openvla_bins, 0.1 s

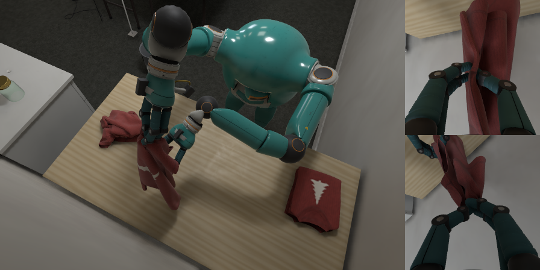R -123 3 528, -29 84 45, 55 53 -64, 0, tips 0 -2 142, 12 -4 141, -12 9 147. L -136 89 760, -64 75 13, 68 64 -36, 0, tips 0 7 144, 12 -8 145, -12 -8 146. Base. Camera 950, 1 -44 -90

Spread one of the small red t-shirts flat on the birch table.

127 129 128 131 117 124 0 128 128 128 128 128 128 128 128 128 133 129 125 124 134 129 0 128 128 128 128 128 128 128 128 128 128 128 128
